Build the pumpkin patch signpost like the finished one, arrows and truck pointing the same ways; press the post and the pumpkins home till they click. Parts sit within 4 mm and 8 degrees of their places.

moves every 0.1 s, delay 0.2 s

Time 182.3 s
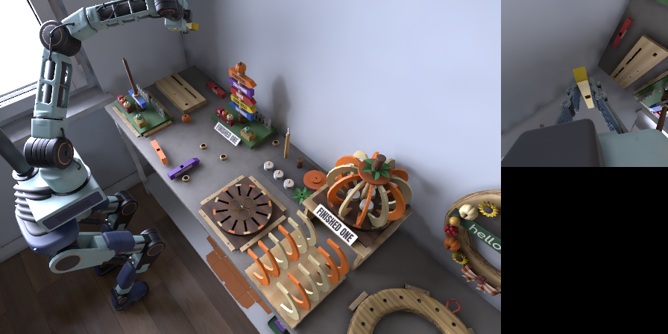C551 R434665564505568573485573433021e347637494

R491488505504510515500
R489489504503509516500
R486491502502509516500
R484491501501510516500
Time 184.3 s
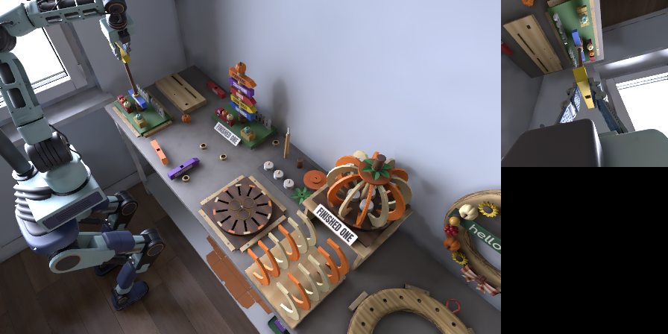C551 R372677536473590536423502436021e313623474

R500500500
hold
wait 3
R505501505499500500500
R509504509
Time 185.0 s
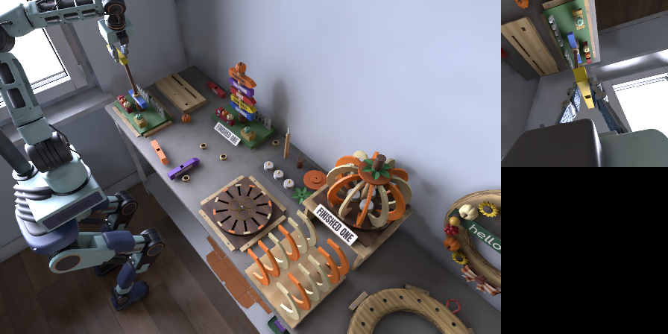C551 R371678535472590534424500435021e312623474

R509507509499500499500
R505508505
R502507503
R501506501
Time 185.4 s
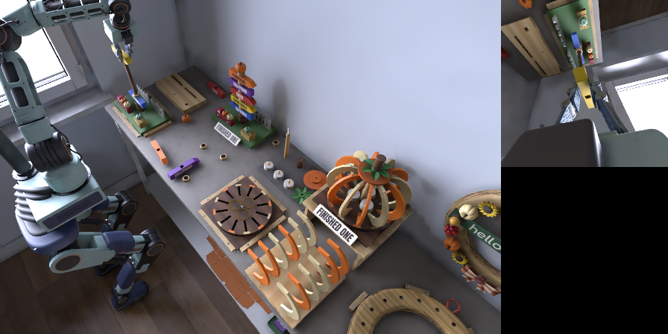C551 R374681538472591532424500435021e315624477

R500505500
R500504500
R500504500
R500505500
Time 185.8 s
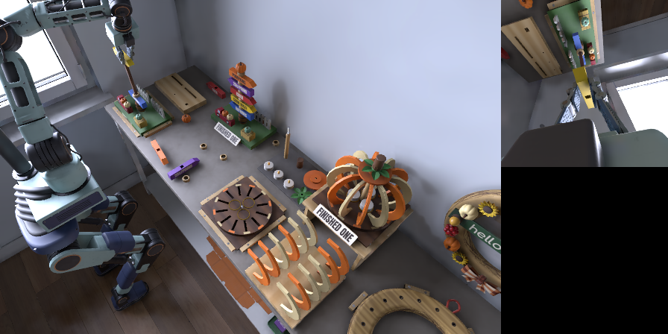C551 R374683539473591532424500435021e315624478

hold
hold
hold
R500509500
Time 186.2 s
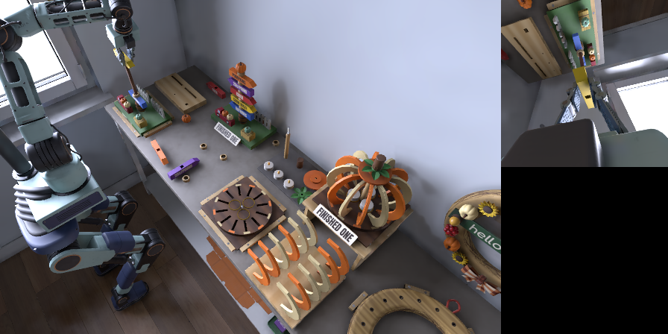C551 R374685539473591532424500435021e314625478

R500519500
R500530500e496506509
R500537500e496509512
R499542501e497509512
